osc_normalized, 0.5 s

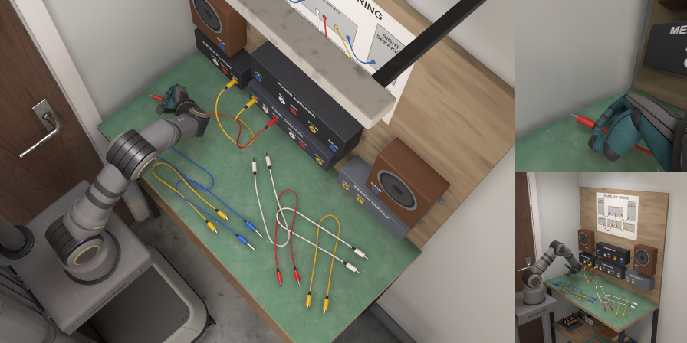R 489 239 25, -36 58 -73, 85 53 0, 0, tips 15 29 90, 16 42 92, 6 37 55. Base. Camera 93 -588 1593, 26 28 -92, 74 -68 0

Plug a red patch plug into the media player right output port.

[0.011, -0.014, 0.043, 0.009, 0.000, -0.021, 1.00, 0.000, 0.000, 0.000, 0.000, 0.000, 0.000, 0.000, 0.007, -0.014, 0.000, 0.000, 0.000]
